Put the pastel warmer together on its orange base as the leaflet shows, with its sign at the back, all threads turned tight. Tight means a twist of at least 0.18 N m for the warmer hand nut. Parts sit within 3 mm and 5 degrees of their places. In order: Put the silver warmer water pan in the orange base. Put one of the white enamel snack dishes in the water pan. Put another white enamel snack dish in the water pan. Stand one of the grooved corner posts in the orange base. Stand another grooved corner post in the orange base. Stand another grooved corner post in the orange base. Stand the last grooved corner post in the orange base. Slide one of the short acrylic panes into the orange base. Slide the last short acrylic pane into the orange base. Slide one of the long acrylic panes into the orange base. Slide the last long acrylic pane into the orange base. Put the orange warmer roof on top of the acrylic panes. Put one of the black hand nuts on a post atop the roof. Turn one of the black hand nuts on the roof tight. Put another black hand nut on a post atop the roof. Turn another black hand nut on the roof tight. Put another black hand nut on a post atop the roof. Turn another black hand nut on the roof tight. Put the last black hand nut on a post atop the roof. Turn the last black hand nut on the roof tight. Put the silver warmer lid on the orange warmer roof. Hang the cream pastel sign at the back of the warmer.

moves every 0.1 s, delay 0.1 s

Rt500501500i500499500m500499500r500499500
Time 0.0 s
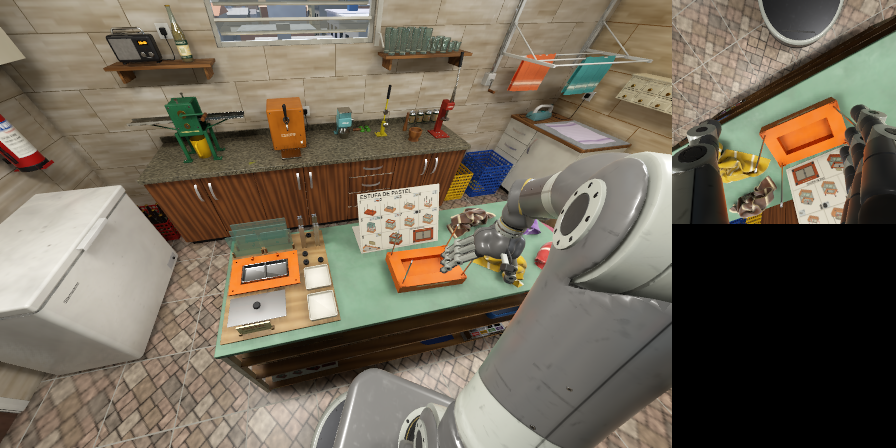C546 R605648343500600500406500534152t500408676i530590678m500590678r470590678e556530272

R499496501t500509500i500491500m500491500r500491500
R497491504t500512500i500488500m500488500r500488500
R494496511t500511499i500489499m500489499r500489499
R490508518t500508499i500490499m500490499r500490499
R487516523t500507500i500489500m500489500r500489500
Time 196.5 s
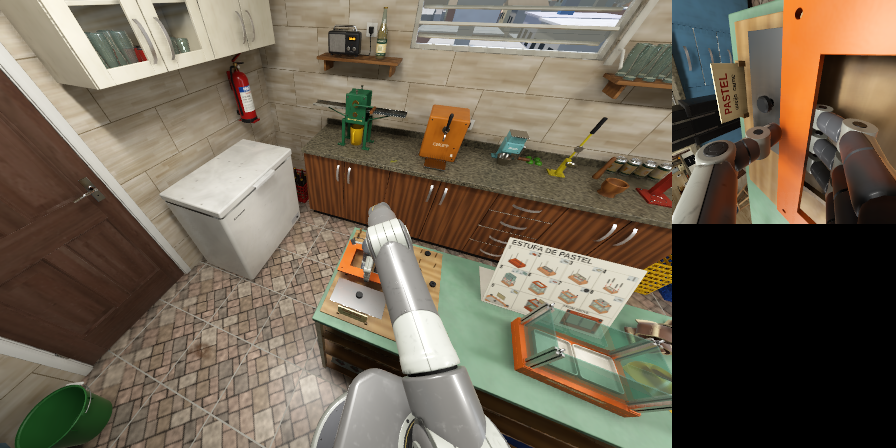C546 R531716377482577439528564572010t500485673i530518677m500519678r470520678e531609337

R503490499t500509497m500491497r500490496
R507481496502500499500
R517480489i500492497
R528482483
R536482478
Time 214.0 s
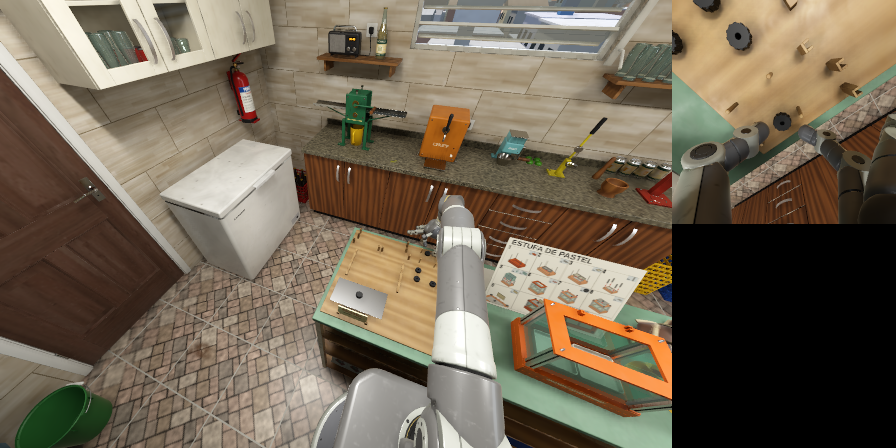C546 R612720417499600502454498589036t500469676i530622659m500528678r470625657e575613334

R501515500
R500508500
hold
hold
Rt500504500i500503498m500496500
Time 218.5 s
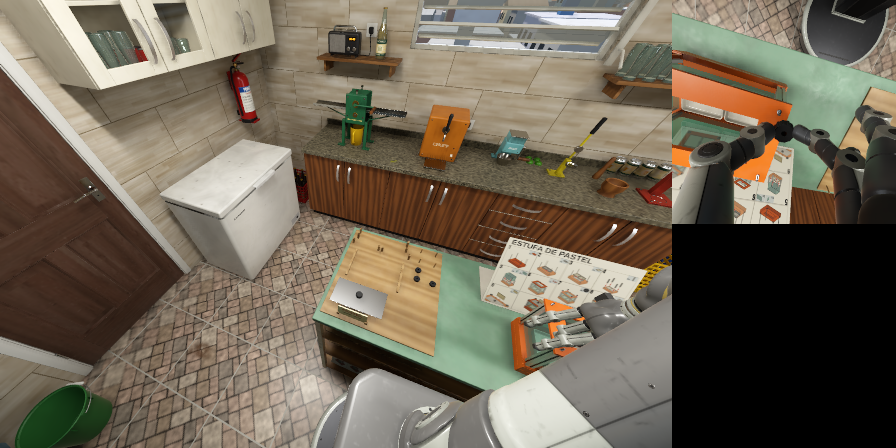C546 R660665296498600501401498515020t500477675i530595676m500520677r470594676e588538264

R501499497
hold
hold
R500507501
R501513502
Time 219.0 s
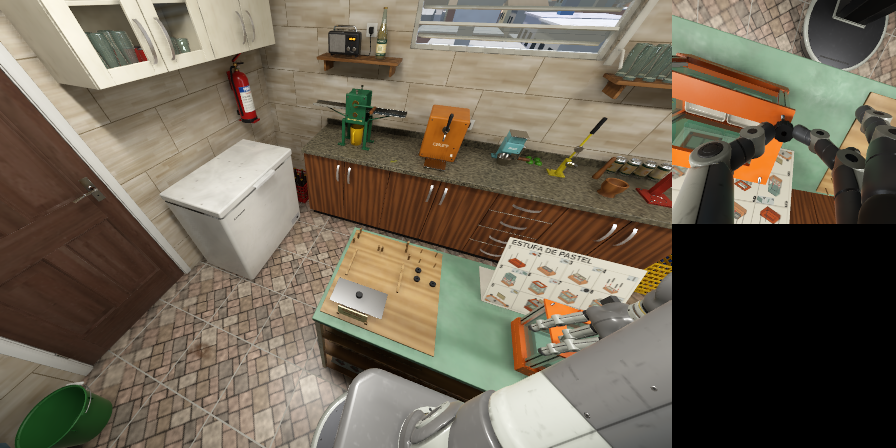C546 R661666295498600500401498515020t500477675i530595676m500520677r470594676e589538264

R501515502
R501512501
hold
hold
R500500500
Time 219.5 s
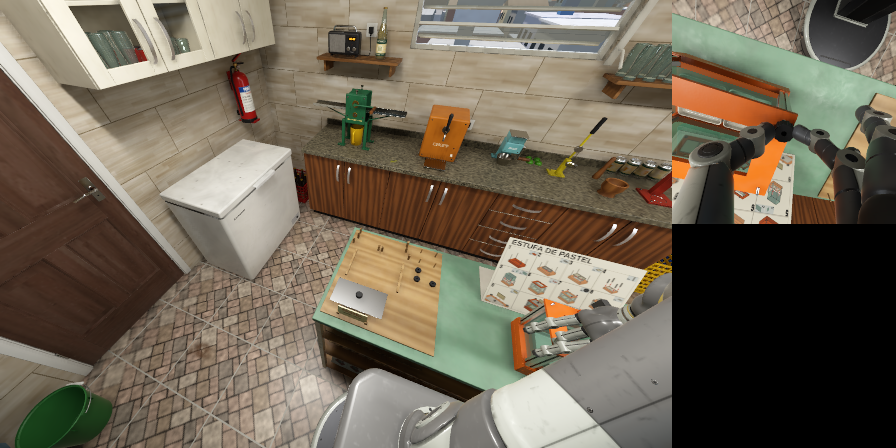C546 R661671295498600500401498515020t500477675i530595676m500520677r470594676e591540265

hold
hold
hold
R499501500
R500503500
R500505500
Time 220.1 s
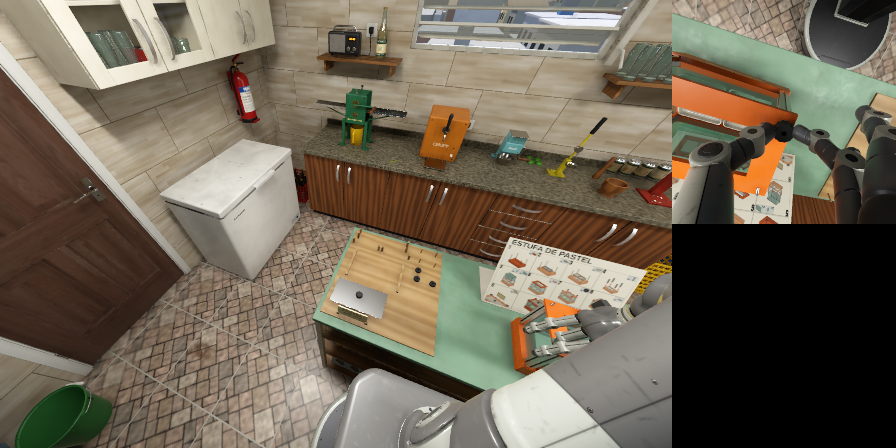C546 R661671295498600500401498515020t500477675i530595676m500520677r470594676e592540266

R500506500
R500506500
R500504500500499500500
R500502500
R500501500
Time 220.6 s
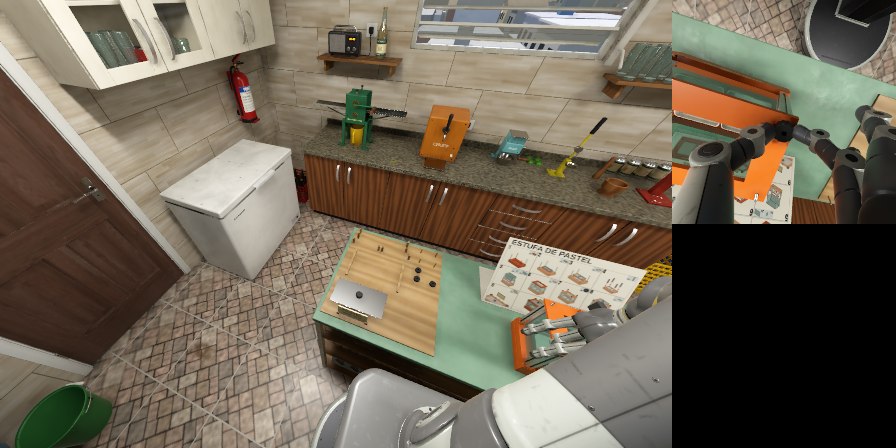C546 R661674295498600500401498514020t500477675i530595676m500520677r470594676e593541266

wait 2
R500501500500512500500t500513495m500482493
R500501500500525500500t500514495m500479492
R500501501500539500500e495500513
R500501501500550500500t500514495
R500501501500554500500
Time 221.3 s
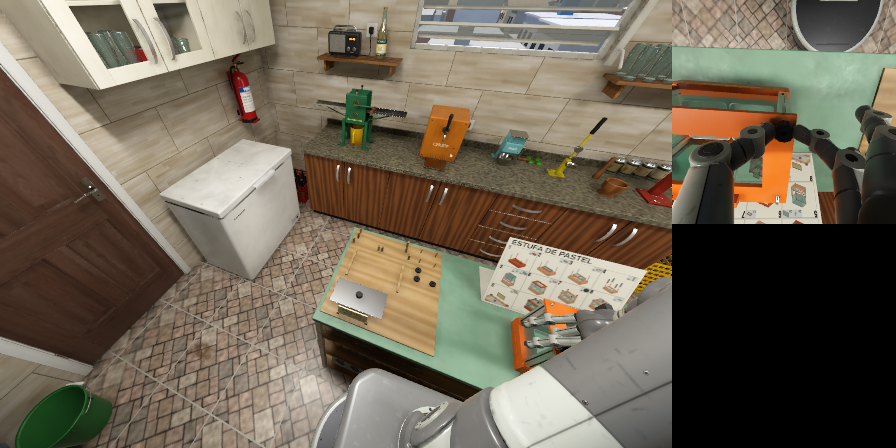C546 R661674295498600501417498556019t500478675i530595676m500520677r470595676e591541271

R500501501500554500500
R500501502500554500500
R501501502500554500500
R501501502500554500500
R501501502500554500500e491505520
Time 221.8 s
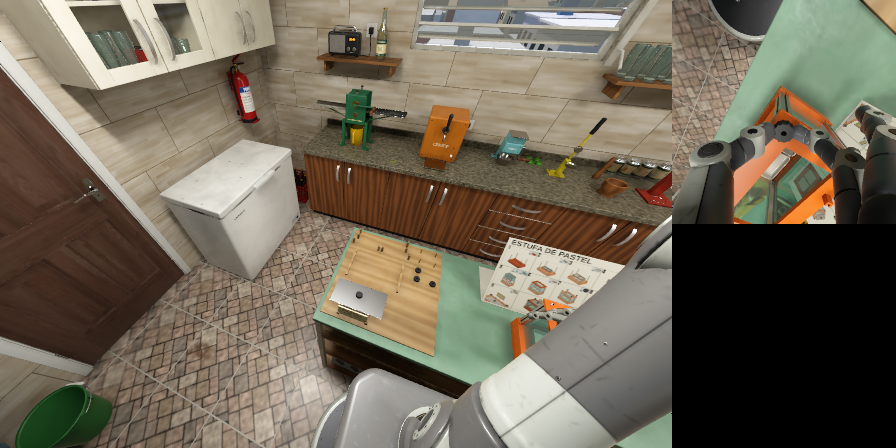C546 R661674295500600502507498600019t500477675i530595676m500520677r470595676e587542278

R501501502500554500500
R502501501500554500500
R502501501500555500500
R502501501500555500500
R502501501500554500500e490512526
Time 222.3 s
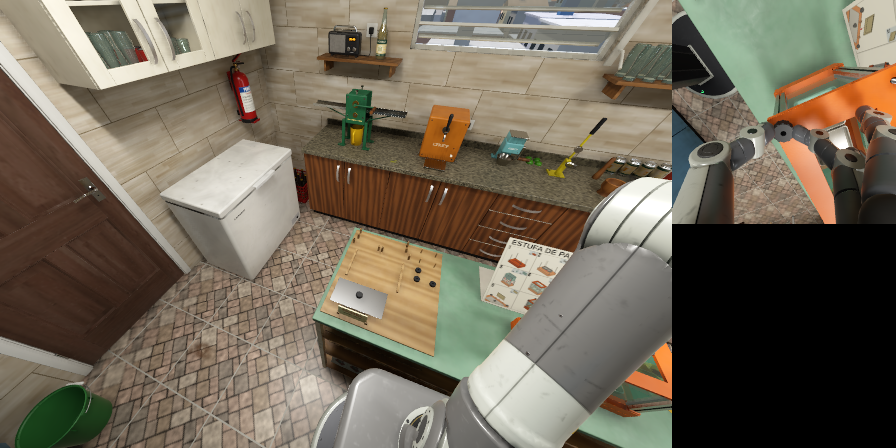C546 R661674296502600501590498544019t500477675i530595676m500519677r470595676e582545289

R502501501500554500500
R502501501500554500500
R502501500500554500500
R502501500500554500500
R502501500499554500500
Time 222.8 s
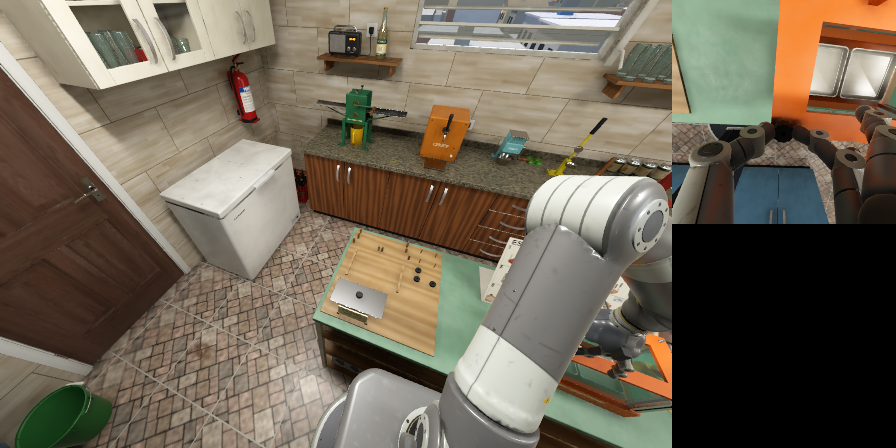C546 R662674295501600500583498445019t500477675i530595676m500519677r470595676e577553303

R502501500499554500500e492525530
R501501499500555500500
R501501499500554500500
R501501499500554500500
R501501499500554500500
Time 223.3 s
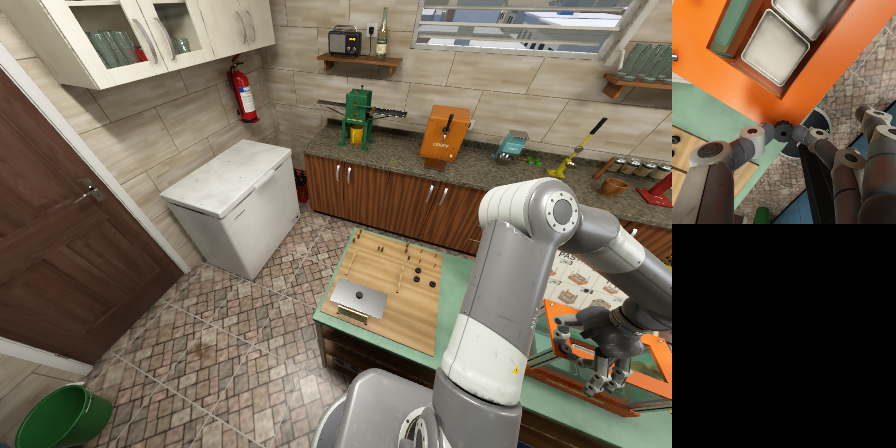C546 R661674295500600498494498400019t500477675i530595676m500519677r470595676e573567317

R500501499500554500500e496534523
R500501500500555500500
R500502500500553500500
R500501500500543501500
R500501500500530501500
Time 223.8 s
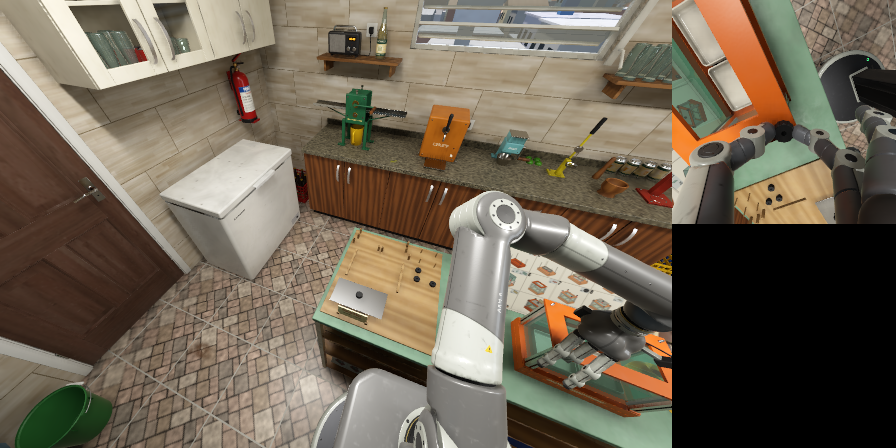C546 R661674295499600499412499452019t500477675i530595676m500520677r470595676e571583327

R500501500500516500500
R500501500
hold
hold
Rt500507498m500489497
R500501500500498500500t500499500m500499500
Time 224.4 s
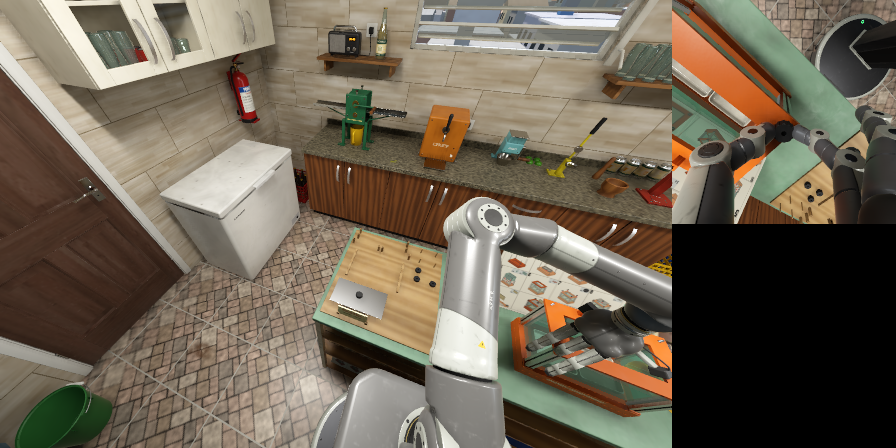C546 R661674295498600500404498471019t500477675i530595676m500520677r470595676e571586328

R500501500500491500500t500498500m500501500
R500501500500482500500t500497500m500502500
R500500500500467500500t500496500m500503500
R501499500500453500500t500495500i500508496m500506500r500509496
R500498500499448500500i500519490r500516492
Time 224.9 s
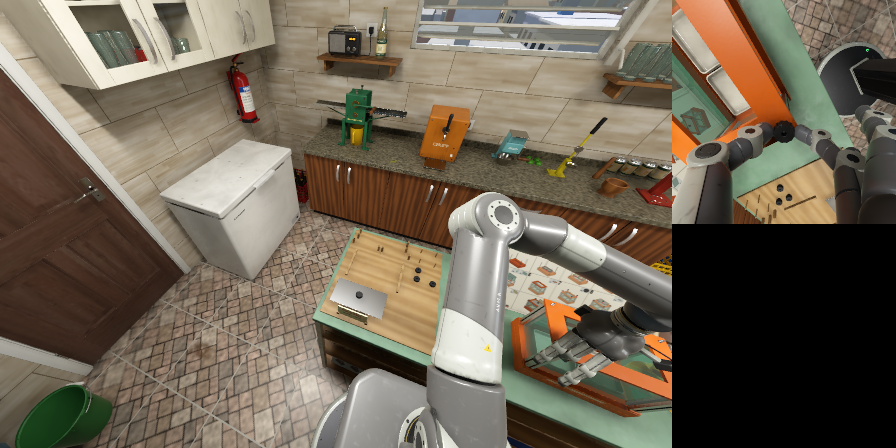C546 R661674295499600499429498429028t500473676i530596676m500524678r470596675e572577324

R500499499499447500500t500497500i500520488r500521488
R500499500500447500500i500516489r500519488
R500499500500447500500i500511492r500514490
R500499499500448500500i500510492r500509493e504476479
R500500500500448500500r500504496
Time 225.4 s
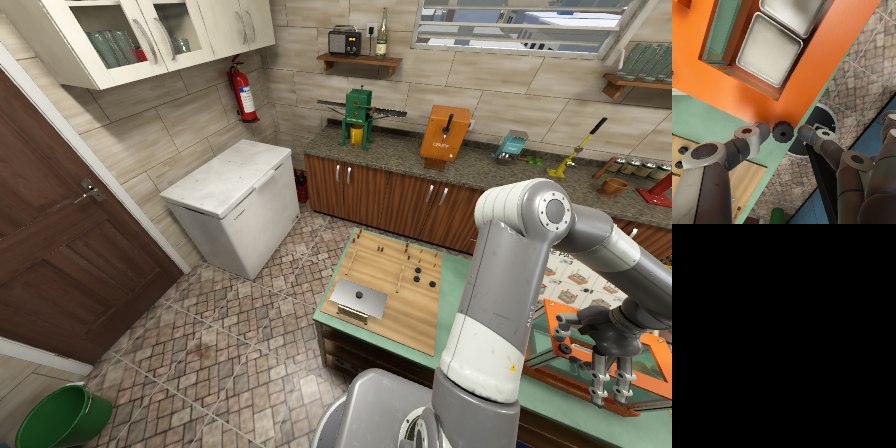C546 R661674295500600498523498403034t500470676i530621660m500528678r470622660e574562312

R500500501500448500500
R501499500500448500500i500502498r500502498
R501499500500448500500r500503497
R500500500500447500500r500503497
R500500500500448500500r500505496
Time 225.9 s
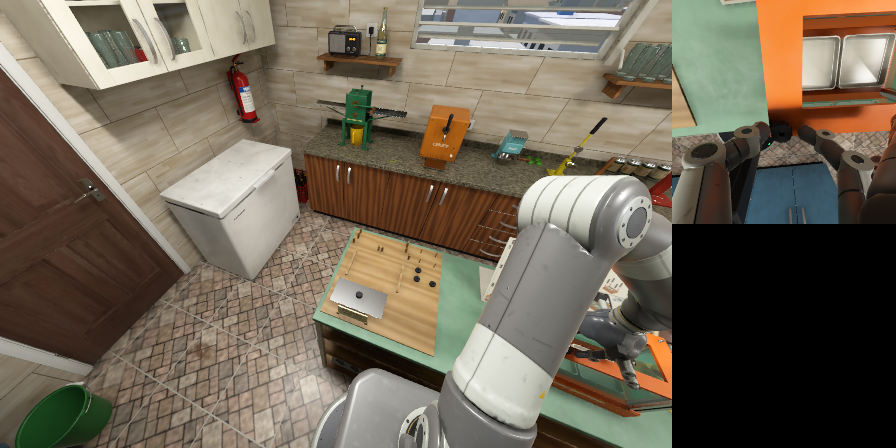C546 R662674295502600499595498468034t500470676i530624657m500528678r470620661e578550298

R500499500500448500500e508487477
R500499500500447500500r500505496
R499500501500447500500r500504496
R499500500500448500500r500502498
R500500500500448501500
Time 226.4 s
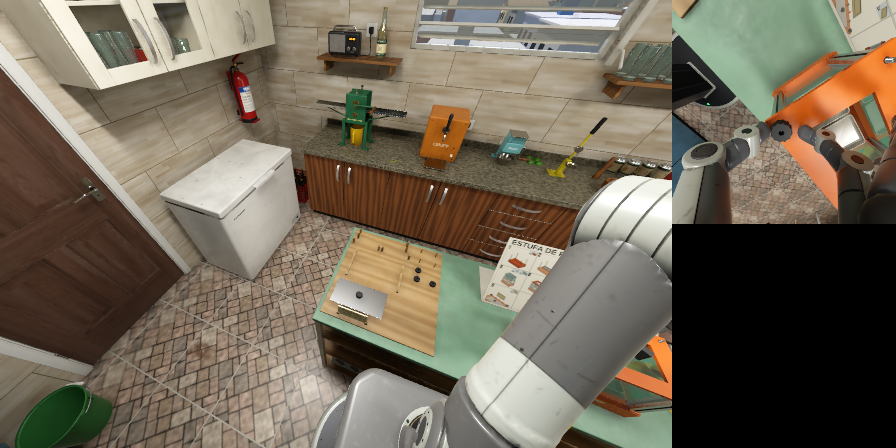C546 R662674296502600501577497564034t500470676i530625657m500528678r470625657e583544285

R500500500500448501500
R500500500501448500500e508496484
R500499500501448500500
R499500500500449500500
R500500500500459500500
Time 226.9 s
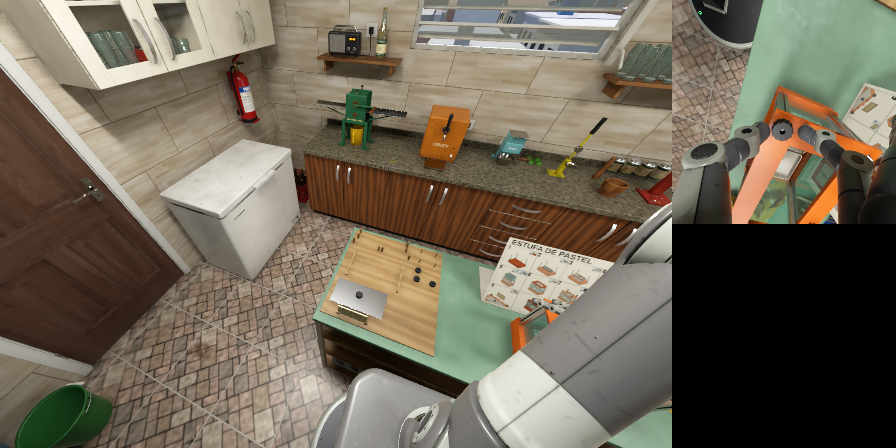C546 R661674296500600502487498599034t500470676i530625657m500528678r470625657e588542276

R500500500500471500500
R500500500500485500500
hold
R500500500500500500500
hold
Rt500504500m500496500
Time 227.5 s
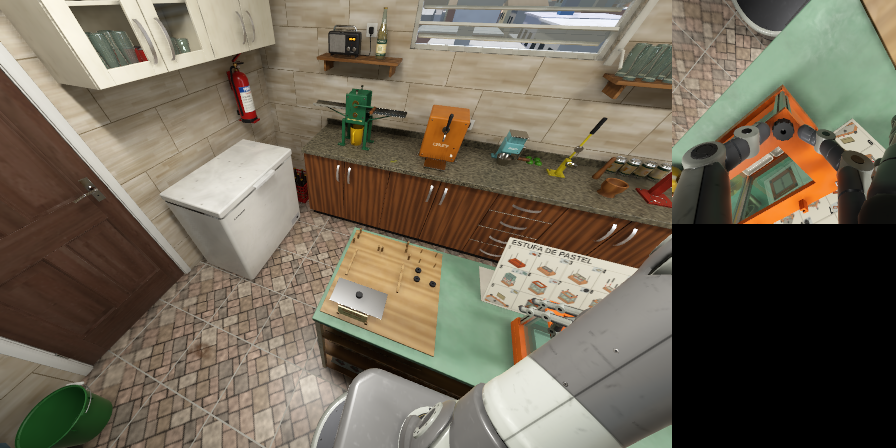C546 R661674296499600502460498592034t500470676i530625657m500528678r470625657e589541273

R499500500t500511500m500489500
Rt500503499i500499501m500494498r500498502
R499500499t500502500i500501500m500498500r500499500
R499500499500501500500t500501500m500499500
R499500500500504500500t500507498i500496503m500489497r500497502
R500500500500508500500t500513496i500493506m500480493r500495504
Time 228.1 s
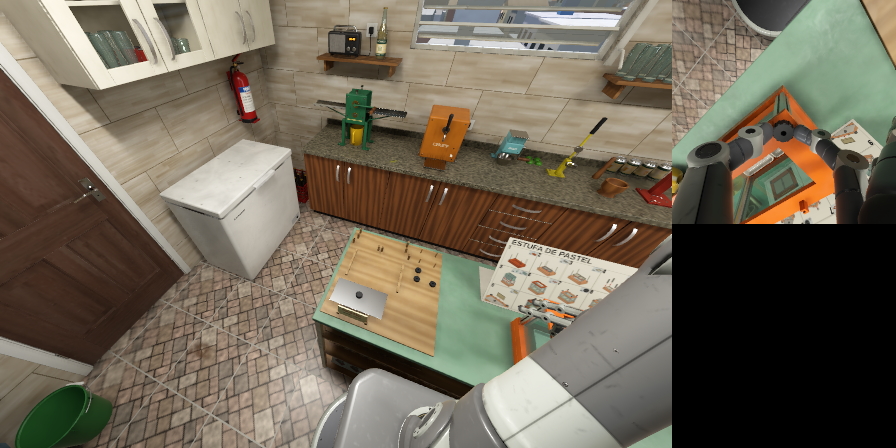C546 R661674295499600502462498592023t500475676i530625657m500522678r470623658e589541273

R500500500500516500500t500516495i500491507m500477491r500494505
R500500500500526500500t500515495i500493505r500492506
R500500500500539500500i500495504r500492506
R500500500500549500500i500498501r500492505
R500500500500555500500r500492505e490505521
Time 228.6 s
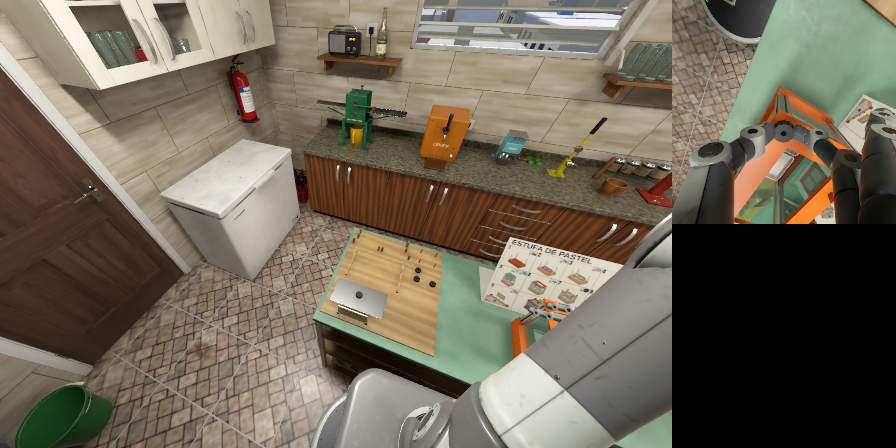C546 R661674295500600503512497599018t500478675i530608670m500519677r470614665e587542278

R501500500500557500500i500500499r500492505
R501500500499557500500
R501500500500557500500r500494504
R501500500500557500500i500505497r500494504
R501500500500556500500r500493504
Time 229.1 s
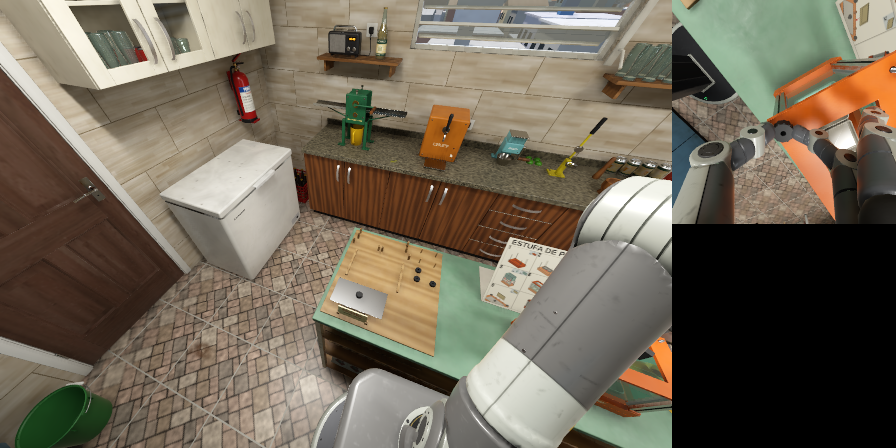C546 R661674295502600501594498535018t500477675i530602674m500519677r470604671e581546290

R501500500500556500500r500493504e490514527
R500500499500557500500r500494503
R500500500500557500500
R500500500500557500500
R500500499500557500500
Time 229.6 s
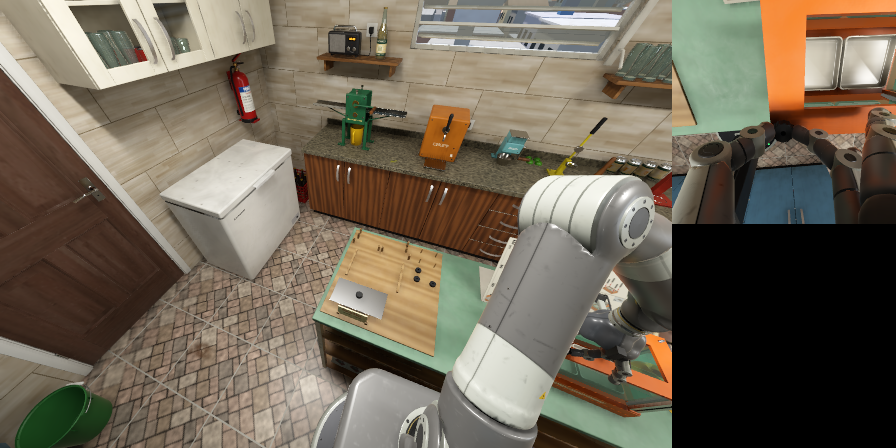C546 R661674295502600499574498433018t500477675i530608671m500519677r470596676e576555305

R500500500500557500500e493527529
R500500500500557500500
R500500500500556500500
R500500500500556501500
R500500500500557501500
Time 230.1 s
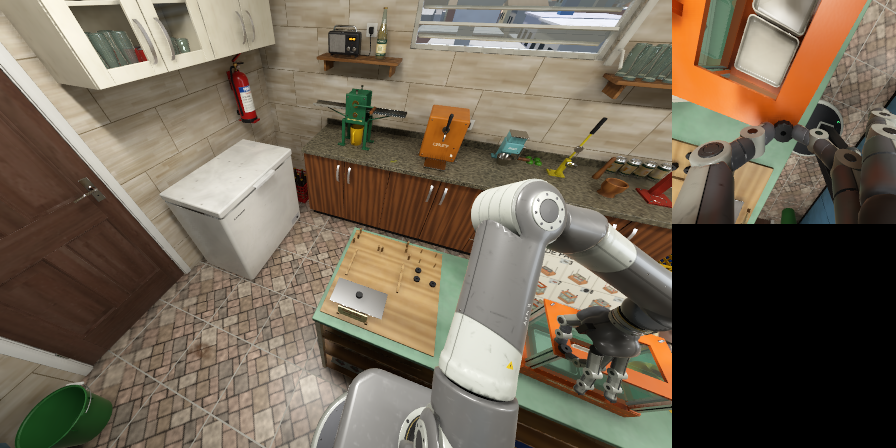C546 R661674295500600498475498403018t500477675i530608670m500519677r470595676e572570319

R500500500500557500500
R500500500500557500500e497536520
R500500500500556500500
R500500501500555500500
R500500501500546500500
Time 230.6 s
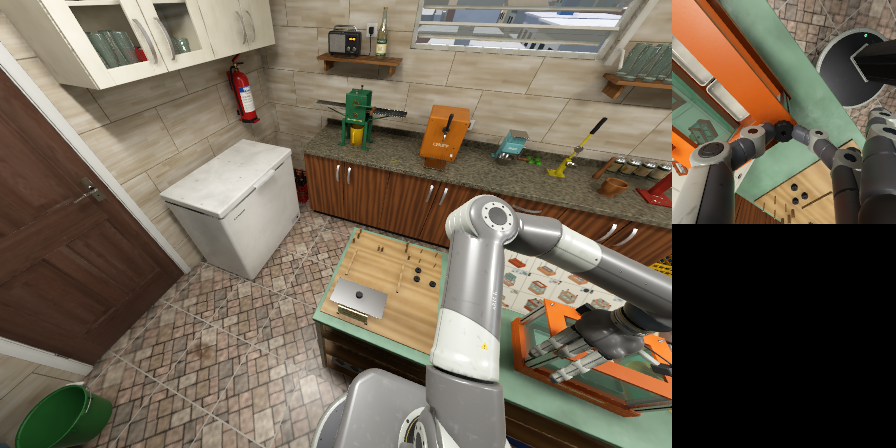C546 R661674295498600499402498478018t500478675i530608670m500519678r470595676e571589329

R500500501500533501500
R500500501500518501500
R500500500500506500500
hold
hold
